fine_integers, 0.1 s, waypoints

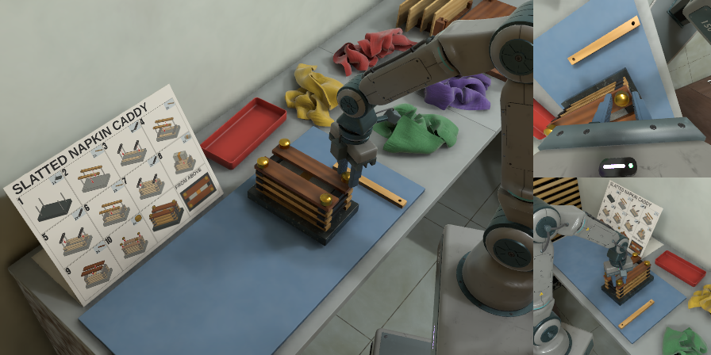R 396 -150 143, 1 0 -100, -66 75 0, 35. Base. Camera 350 760 1091, 17 -66 -73, -97 -24 0
39624,-14971,14295,-11060,29356,-34,3512,0,0,0

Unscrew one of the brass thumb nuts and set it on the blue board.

39638,-14966,14330,-12077,28952,-30,12,0,0,-8
